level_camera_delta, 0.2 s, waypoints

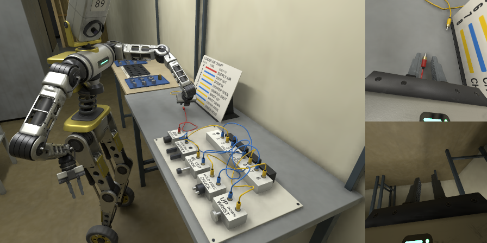R -482 786 719, 33 81 -48, 82 0 57, 26. L 9 564 1248, -13 67 73, 99 0 17, 24. Base. Camera 1491, 0 49 87, 100 0 0

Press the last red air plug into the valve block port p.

R500500500500501500500 L499533501500496500500 B500500500
